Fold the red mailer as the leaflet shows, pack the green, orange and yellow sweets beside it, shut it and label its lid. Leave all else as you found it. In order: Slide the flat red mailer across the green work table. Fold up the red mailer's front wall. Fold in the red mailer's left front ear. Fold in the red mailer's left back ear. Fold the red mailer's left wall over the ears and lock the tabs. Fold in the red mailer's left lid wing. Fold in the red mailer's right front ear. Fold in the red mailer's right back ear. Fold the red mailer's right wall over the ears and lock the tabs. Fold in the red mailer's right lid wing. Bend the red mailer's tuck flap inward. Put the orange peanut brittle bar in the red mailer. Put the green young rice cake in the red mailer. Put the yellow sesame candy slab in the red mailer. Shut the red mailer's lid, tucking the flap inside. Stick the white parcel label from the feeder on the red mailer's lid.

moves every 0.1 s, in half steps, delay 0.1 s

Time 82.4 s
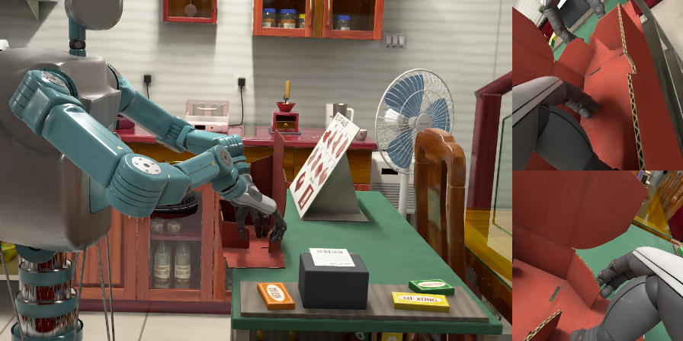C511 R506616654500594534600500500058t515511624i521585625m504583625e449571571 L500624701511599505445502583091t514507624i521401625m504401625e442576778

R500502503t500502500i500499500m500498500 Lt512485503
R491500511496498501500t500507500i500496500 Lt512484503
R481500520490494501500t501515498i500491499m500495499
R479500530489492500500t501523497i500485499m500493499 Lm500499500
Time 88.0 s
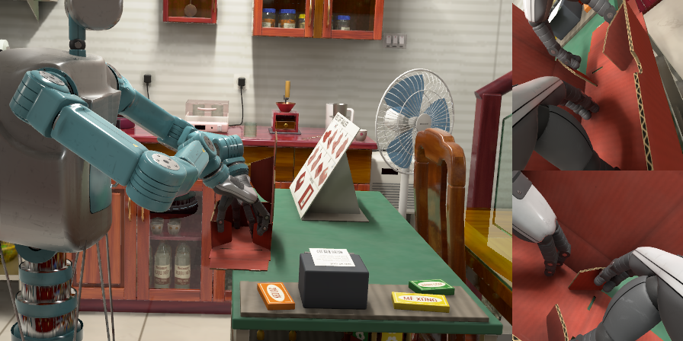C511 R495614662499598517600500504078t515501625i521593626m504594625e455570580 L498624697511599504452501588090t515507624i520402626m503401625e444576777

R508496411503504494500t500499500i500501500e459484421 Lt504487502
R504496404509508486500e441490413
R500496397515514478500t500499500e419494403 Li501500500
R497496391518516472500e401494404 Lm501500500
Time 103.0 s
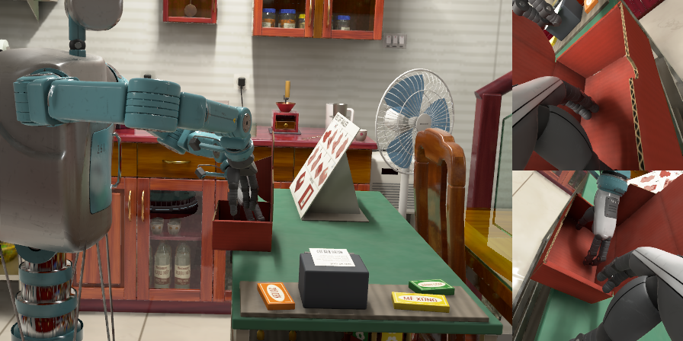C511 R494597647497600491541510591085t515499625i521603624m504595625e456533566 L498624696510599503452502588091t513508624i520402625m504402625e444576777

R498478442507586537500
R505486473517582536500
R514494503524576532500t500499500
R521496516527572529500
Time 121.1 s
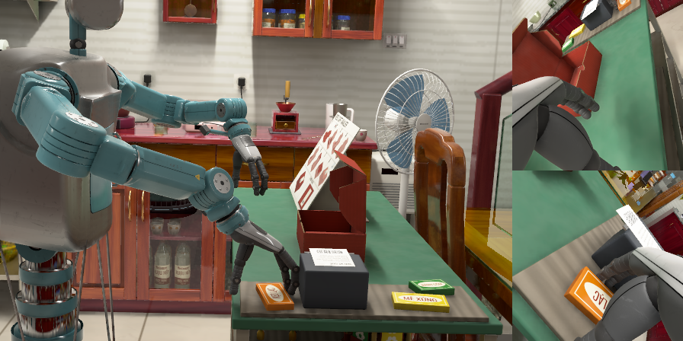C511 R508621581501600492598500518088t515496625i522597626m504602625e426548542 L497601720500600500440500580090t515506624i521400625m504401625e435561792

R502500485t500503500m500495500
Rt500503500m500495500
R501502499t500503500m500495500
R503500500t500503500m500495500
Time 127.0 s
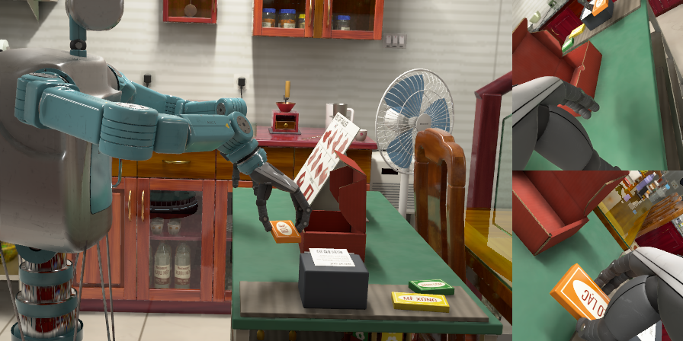C511 R518599622503600491599499515048t516525624i521588626m504588625e451544561 L497601720500600500440500580090t515506624i521400625m504401625e435561792

R535504615502502496500e564508593
R536508613502502496500e557512597
R538510612502502496500e550512604
R541512609500502497500e541512609
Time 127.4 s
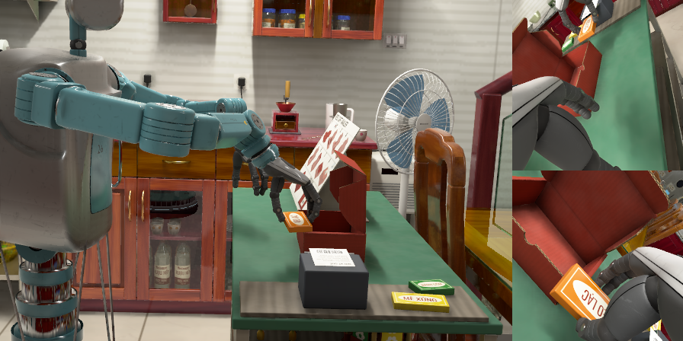C511 R524601644504600492599497513048t516525624i521588626m504588625e461545577 L497602720500600500440500580090t515506624i521400625m504401625e435561792

R551510594500502497500e530510606
R564510575e520508601
R573512558500500497500
R573520544
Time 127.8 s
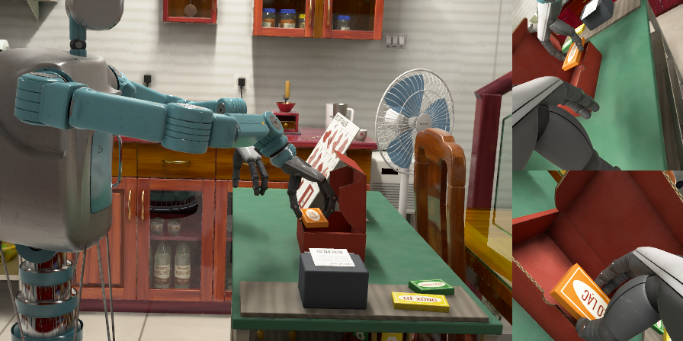C511 R536603663505600491599496512048t516525624i521588626m504588625e468547600 L497601720500600500440500580090t515506624i521400625m504401625e435561792

R555540528
R532558511
R517570501
R511570498
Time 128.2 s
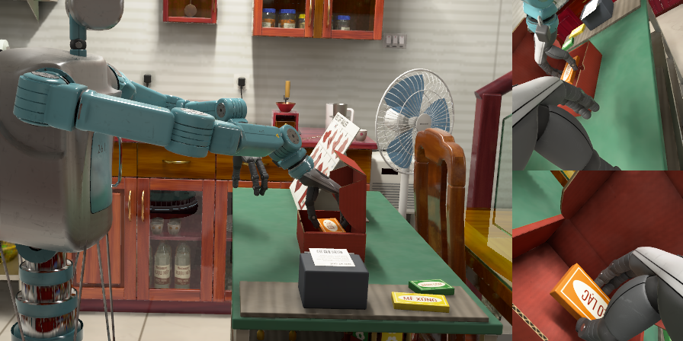C511 R546614668505599491599496512048t516525624i521588626m504588625e467554619 L497601720500600500440500580090t515506624i521400625m504401625e435561792

R506556497
R501536499
R500516500t500508498m501495499
hold
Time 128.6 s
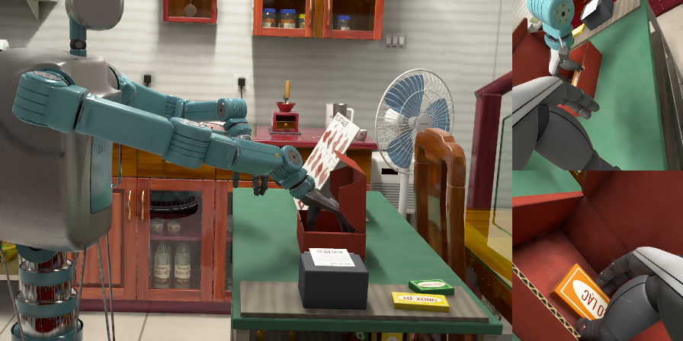C511 R547623668506599491599495512047t516525624i521588626m504587625e465559623 L497601720500600500440500580090t515506624i521400625m504401625e435561792

hold
R500502500t500506499i500497500m500496500
Rt500502500i500499500m500499500
R500502500t500499500i500501500m500501500
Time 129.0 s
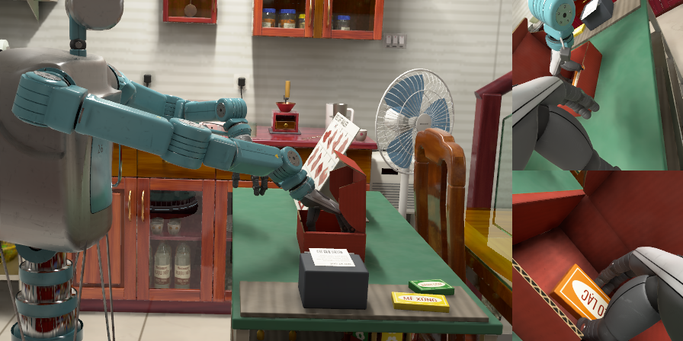C511 R547623668506599491599495512048t516525623i521588626m504588625e465559623 L497601720500600500440500580090t515506624i521400625m504401625e435561792

R500496500t500499500i500502500m500501500
R499464499t500498500i500502500m500502500
R499428499500500497500t500497500i500503500m500502500e517460462
R497410500t500490500i500507500m500506500e516450461
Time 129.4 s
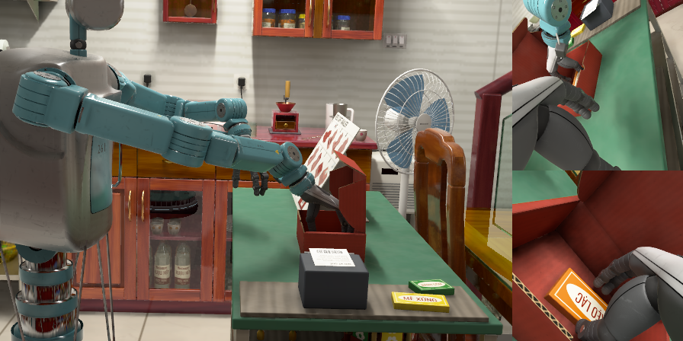C511 R547615668507599492599494512052t515523624i521590626m504590625e467555619 L497601720500600500440500580090t515506624i521400625m504401625e435561792

R490414498t500479501i500509500m500509500e511454465
R461440484500500500500i500509499m500506500e507468434
R429466470t500486500i500504499m500502500e501482407
R417482449500502500500i500500499m500498500e494488396
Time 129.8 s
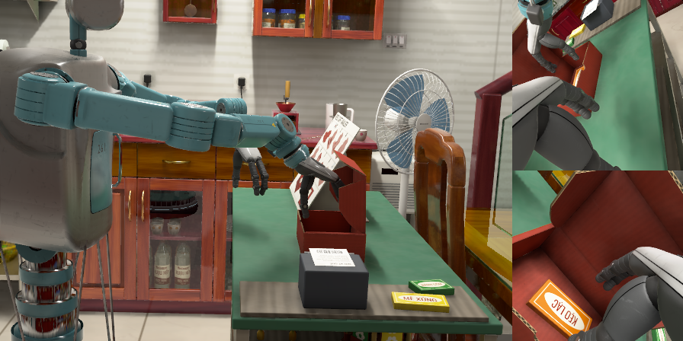C511 R541603666508599491599493512079t515505625i521600626m504597625e469548611 L497601720500600500440500580090t515506624i521400625m504401625e435561792

R425480428501506501500i500498500m500496500e484486395
R443482406501510504500i500497500e477488396
R468484388500514506500t500499500i500496500e471488404
R484488379500516506500i500495500e467488411
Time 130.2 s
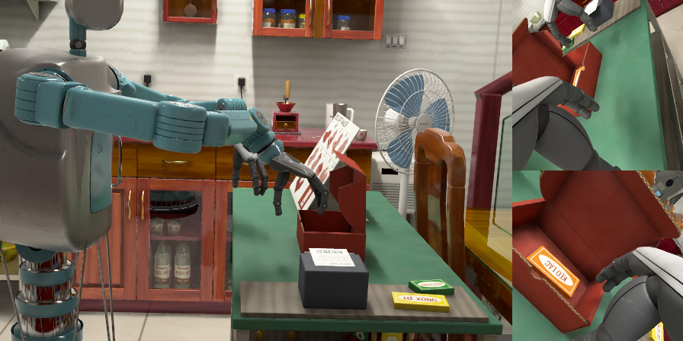C511 R527598646506599492600494505079t515501624i521597625m504593625e464545584 L497601720500600500440500580090t515506624i521400625m504401625e435561792

R489486379500516506500e460486415
R486488379500516506500e456490420
R486490379500516503500e452490424
R486494379500516503500e448492429
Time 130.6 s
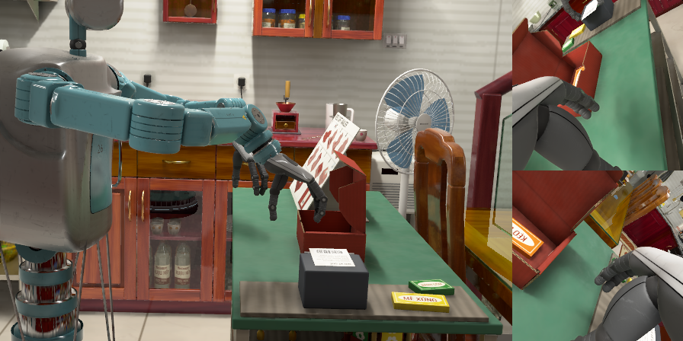C511 R524596620503600491600497493078t515500624i521594625m504593625e455543566 L497602720500600500440500580090t515506624i521400625m504401625e435561792

R486496379500516503500e445492434
R484498379500518503500e442494440
R482500378500518503500e443494447
R484500379499516501500
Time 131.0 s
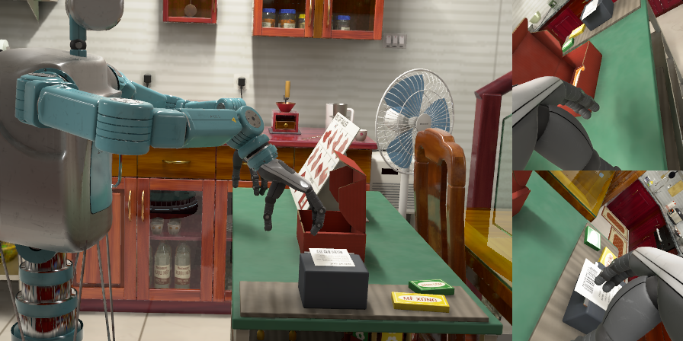C511 R521595597500600492598498482078t515500624i521594625m504593625e446541555 L497601720500600500440500580090t515506624i521400625m504401625e435561792

R482500380499516501500
R482498380500516503500
R484500379500516503500
R487500406500514503500
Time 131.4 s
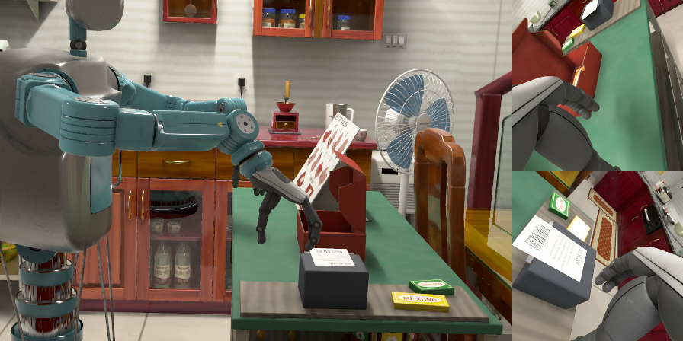C511 R517595568498600492595500470078t515500624i521594625m504593625e430541544 L497601720500600500440500580090t515506624i521400625m504401625e435561792

R493500454
R499500490
R501500501499500499500
hold
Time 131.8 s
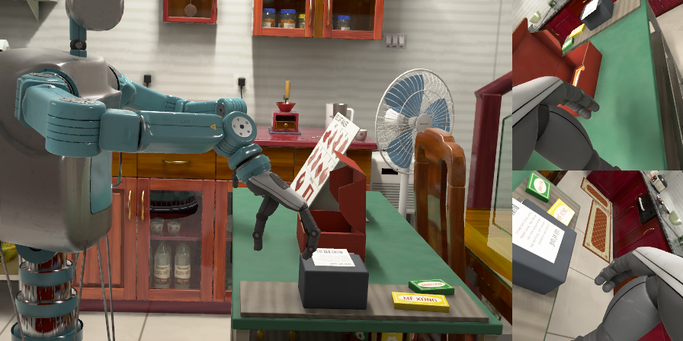C511 R516595562497600492594500467078t515500624i521594625m504593625e428541543 L497601720500600500440500580090t515506624i521400625m504401625e435561792

hold
B503498503
B511492510
R501502499 B523484521
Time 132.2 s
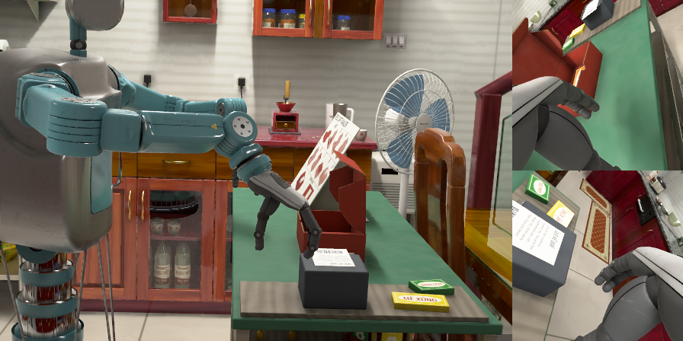C511 R519594563498600491595499468078t515500624i521593625m504593625e432541542 L497601720501600500439501579090t515506624i521400625m504401625e435561791

B534476531
B542471538
B546468543
B547468544
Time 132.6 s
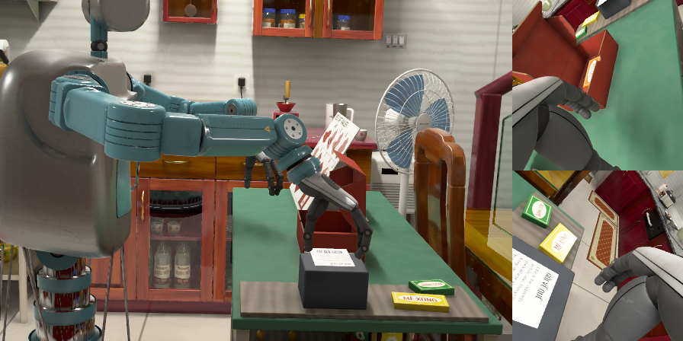C511 R548595567498600491598500479078t515500624i521593625m504593625e463541536 L509601721501600500431500572090t515506624i521400625m504401625e439561785

B545470542
B539473536
B530479528
B520486519
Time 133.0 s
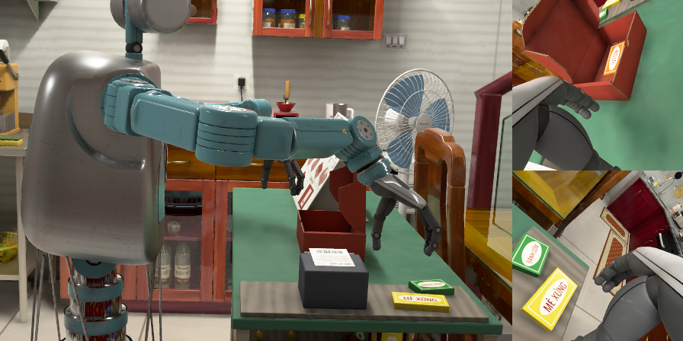C511 R577595574499600491599500490078t515500624i521593625m504593625e496541535 L520602723500600500423500564090t515506624i521400625m504401625e443561779

B508494508
hold
L496498501500500500500
hold
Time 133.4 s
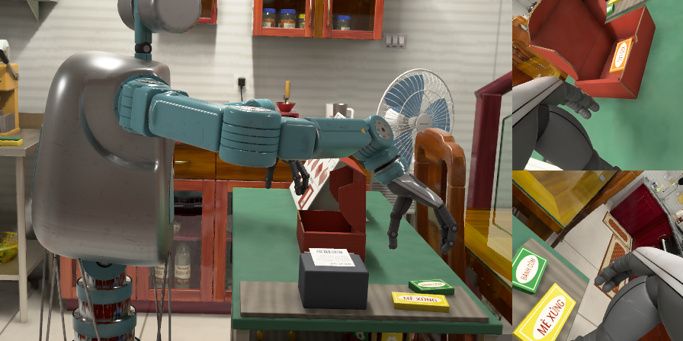C511 R580595576499600491600500491078t515500624i521593625m504593625e500541535 L521601723500600500422500562090t515506624i521400625m504401625e443561778

hold
hold
hold
R525522542500480500500t500498500i500502500m500502500
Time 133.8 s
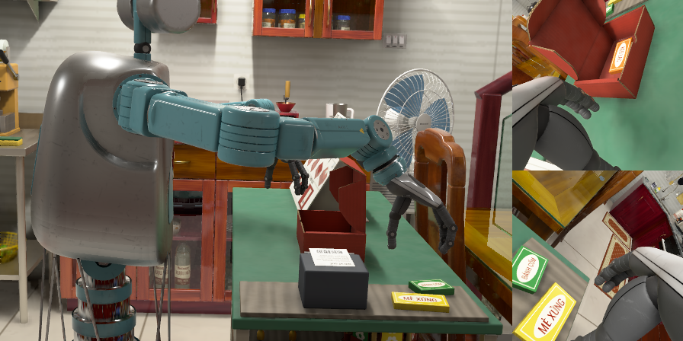C511 R580595576500600491600500491078t515500624i521593625m504593625e499541535 L521601724500600500422500563090t515506624i521400625m504401625e443561778

R552546583500460500500t500493500i500507500m500508500
R564558602500450500500t500491500i500506501m500510500
R560552594500454500500i500506500
R536530559501470499500i500503500m500503500
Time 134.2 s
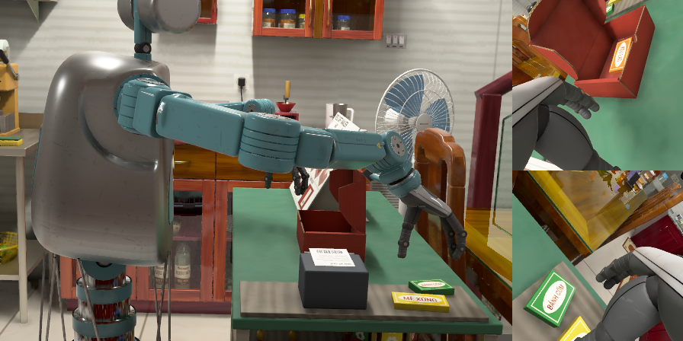C511 R590604592501600491598500519093t515492624i521600626m504601625e508545544 L521601724500600500422500562090t515506624i521400625m504401625e443561778

R515510522
hold
hold
R499522499t500503501i501500500m500498500
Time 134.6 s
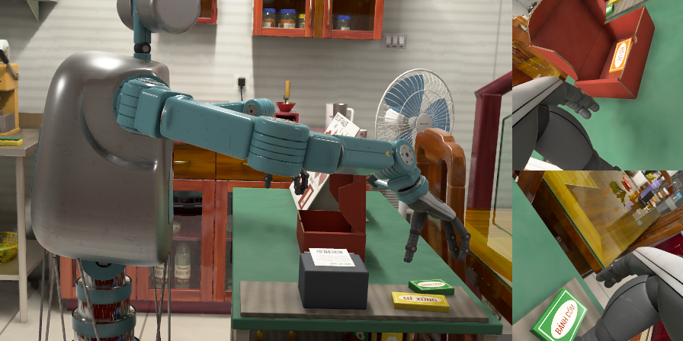C511 R593606597503600492596500528096t515491624i521601626m504603625e512547550 L521601724500600500422500563090t515506624i521400625m504401625e443561778

R499542499t500506501i500498500m500495500
R500552500t500505500
R500550500i500500499m500495500e504514510
R500546500t500502499m500495500
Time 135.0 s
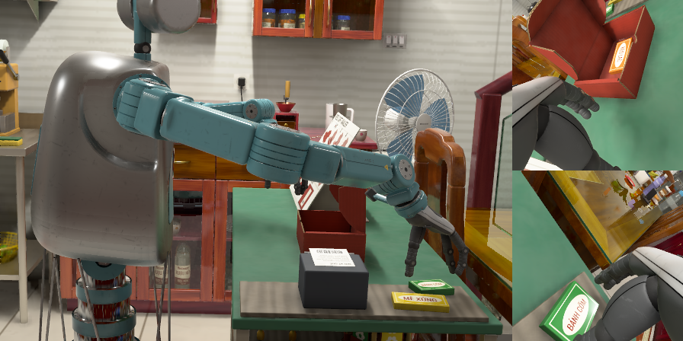C511 R593615597503600492596500528086t515497625i521596627m504599625e512550551 L521601724500600500422500562090t515506624i521400625m504401625e443561778

R500538500t500504500i500504498m500495500
R500524500t500505500i500509498m500495500
Rt500506500m500495500
Rt500505500m500495500
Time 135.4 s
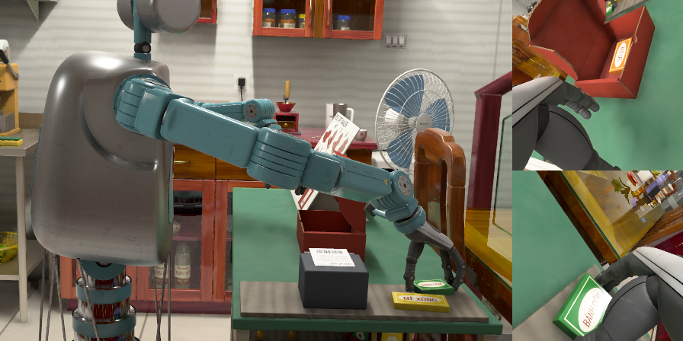C511 R593622597503600492596500528080t515501624i521598627m504593625e512553553 L521601724500600500422500562090t515506624i521400625m504401625e443561778

Rt500505500m500495500
Rt500505500m500499500
Rt500504500i500499500
Rt500508500i500496501m500498500
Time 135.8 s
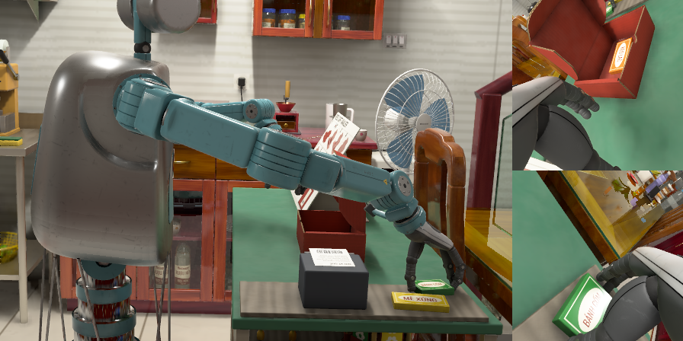C511 R593622597503600492596500528076t516505624i521601626m504591625e512553553 L521601724500600500422500562090t515506624i521400625m504401625e443561778

Rt500511500i500494501m500495499
hold
Rt499510500i500499500m500492499
R500494500t499510500
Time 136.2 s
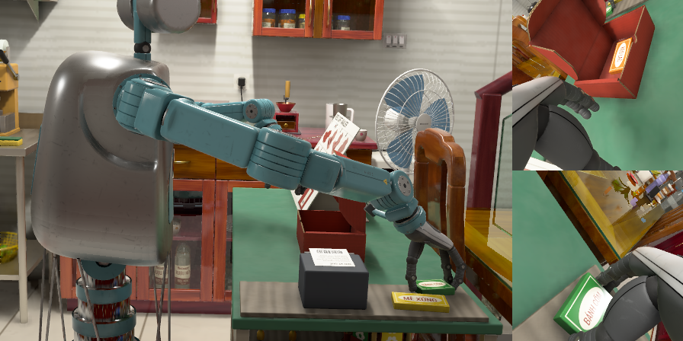C511 R593622597503600492596500528070t516507624i521594628m504590625e512553553 L521601724500600500422500563090t515506624i521400625m504401625e443561778

R500462500t500511500
R500428500
R500410500
R494412503
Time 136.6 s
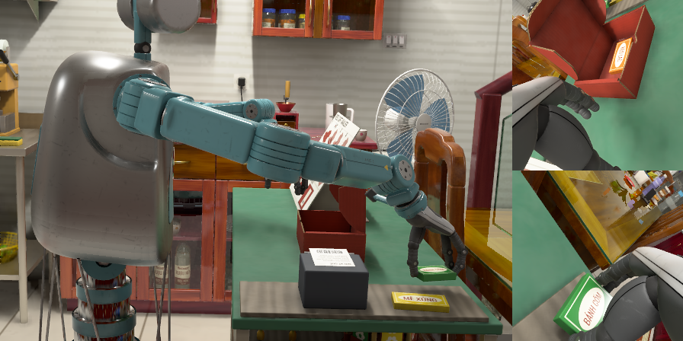C511 R593612597503600492596499528069t515507625i521593628m504590625e512550551 L521601724500600500422500563090t515506624i521400625m504401625e443561778

R473424512499502501500
R445442523499506501500e485470475
R416468539500508500500e483480472
R396490547500508500500e481490474
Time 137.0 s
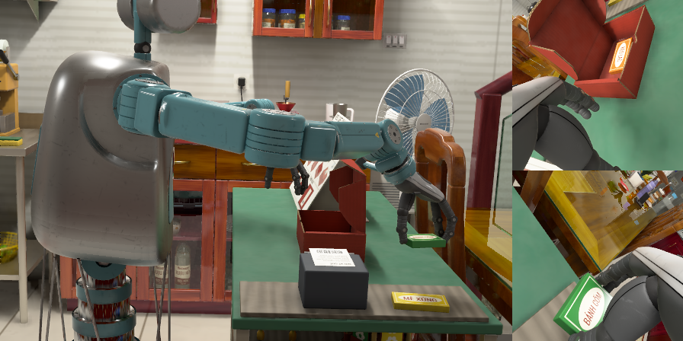C511 R585597601503600491597499525069t515507625i521593628m504590625e510543547 L521601724500600500422500563090t515506624i521400625m504401625e443561778

R388500549501508501500e485502484
R386500551500508503500e492504491
R385502552500510503500e503506503
R386504553499510501500e514504515
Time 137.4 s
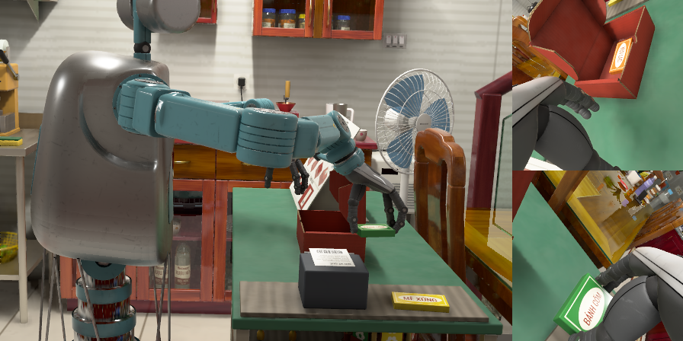C511 R561596611502600491598499519069t515507625i521593628m504590625e507542543 L521601724500600500422500562090t515506624i521400625m504401625e443561778

R389504556500510500500
R394504565501508501500
R415508584500508503500
R439512602499510501500
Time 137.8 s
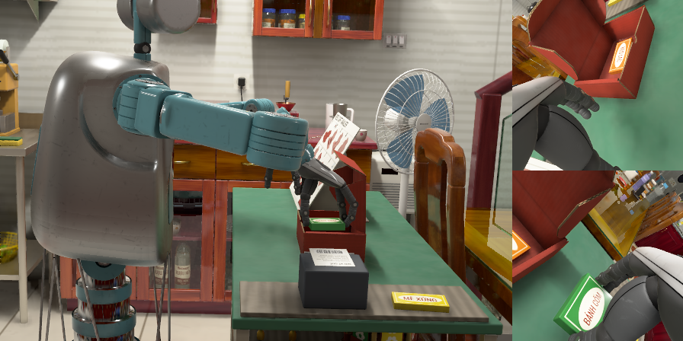C511 R538597624502600492599499512069t515507625i521593628m504590625e511544549 L521601724500600500422500562090t515506624i521400625m504401625e443561778

R463516616499510501500e555524637
R481518621500508503500e541520639
R498518619501508501500e524518633
R514518612500508500500e511514618
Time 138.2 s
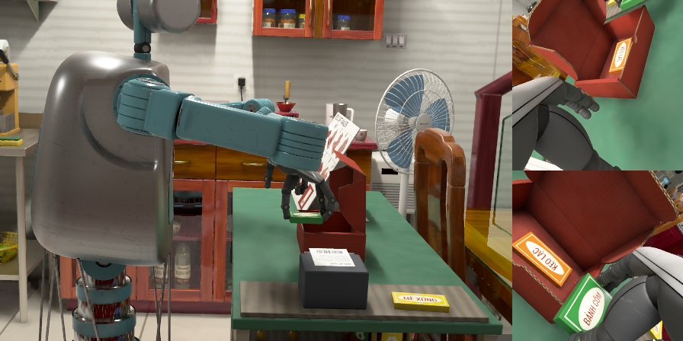C511 R531600648500600491600500505069t515507625i521593628m504590625e522550576 L521601724500600500422500562090t515506624i521400625m504401625e443561778

R542514589e502506585
R564514563e499500552
R570528544e499506531
R561544531e496516522
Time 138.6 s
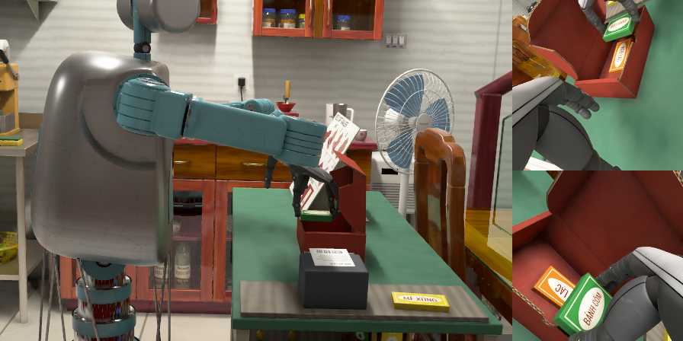C511 R540604666500600490600500502069t515507625i521593628m504590625e524551596 L521601724500600500422500563090t515506624i521400625m504401625e443561778

R539562516e492528512
R518568505e491532502
R506556497
R503536497
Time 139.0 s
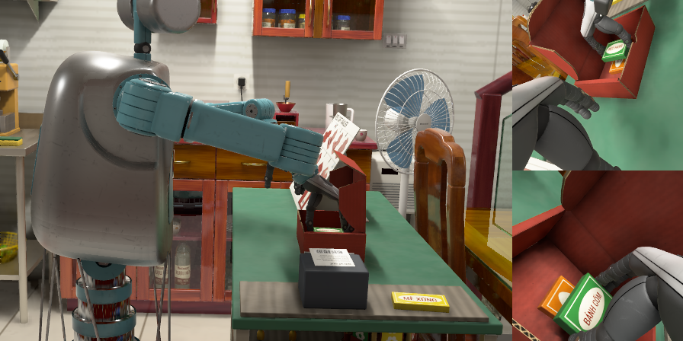C511 R547617669500600491600500502069t515507625i521593628m504590625e522556600 L521601724500600500422500562090t515506624i521400625m504401625e443561778

R501516499
hold
hold
hold
Rt499508500m501495500
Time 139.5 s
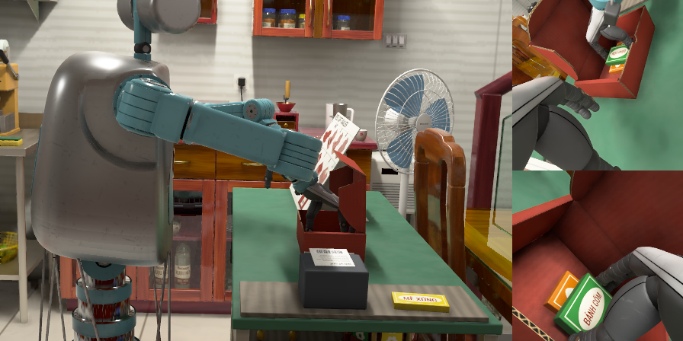C511 R547620669500600491600500502069t515507625i521593628m504590625e521559600 L521601724500600500422500562090t515506624i521400625m504401625e443561778

Rt500503500i500501500m500498500
Rt500499500m500501500
Rt500499500i500502500m500501500
Rt500498500m500502500
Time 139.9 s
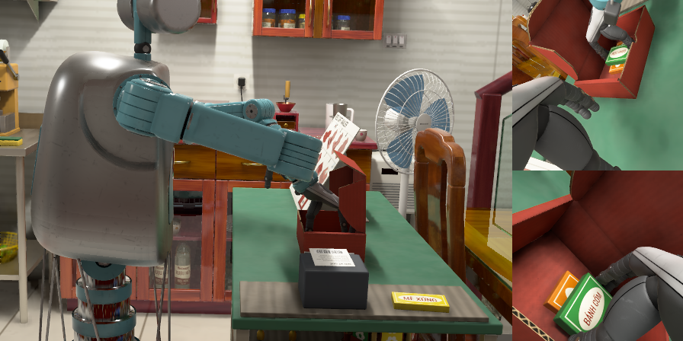C511 R547620669500600491600500502072t515506624i521594628m504591625e521559600 L521601724500600500422500562090t515506624i521400625m504401625e443561778

Rt500498500m500502500
Rt500496500m500504500
Rt500496500
Rt500498500
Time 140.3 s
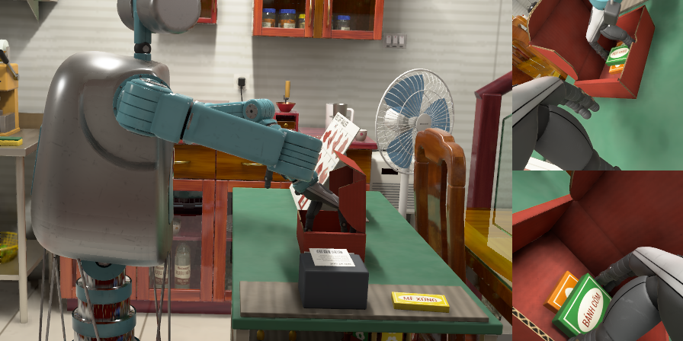C511 R547620669500600491600500502076t515503625i521593628m504594625e521559600 L521601724500600500422500562090t515506624i521400625m504401625e443561778

Rt500494500i500506498m500503500
Ri500509498
Ri501510497
R500494500
R497468500500500497500i500504499
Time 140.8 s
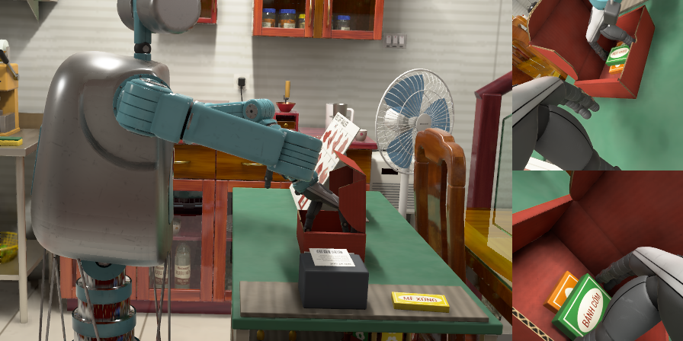C511 R547619669500600491600500502087t515496625i521599626m504598625e522559600 L521601724500600500422500562090t515506624i521400625m504401625e443561778

R496442498502500493500i500502499
R496428498500500492500i500501499
R487430498499500493500i500498500e509462498
R450450487499500496500i500497500e506474495
